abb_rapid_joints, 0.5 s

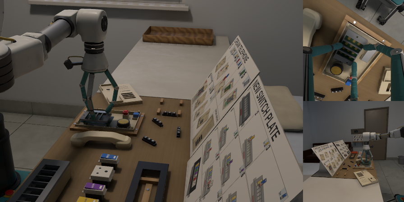R joints 85 41 -80 128 84 -98 -5, 490 -91 823, 0 -1 -100, -1 100 -1, 59, tips 0 -39 199, 28 20 198, -29 19 198. Torso joints 249. Camera 809 -1050 1295, -13 91 -40, 99 15 2
MoveAbsJ [85.4,41.1,-80.3,128.3,83.7,-97.6,-4.6], vmax, fine, tool0;
g_MoveTo 59.3;
Set_thumb [0.0,-39.5,198.5];
Set_index [27.9,19.5,198.2];
Set_middle [-28.8,19.3,198.0];
Set_torso [248.9];

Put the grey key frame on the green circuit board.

MoveAbsJ [84.8,41.1,-80.8,128.4,82.7,-97.2,-4.5], vmax, fine, tool0;
g_MoveTo 44.4;
Set_thumb [0.0,-34.3,197.9];
Set_index [26.0,15.6,197.6];
Set_middle [-26.8,15.4,197.4];
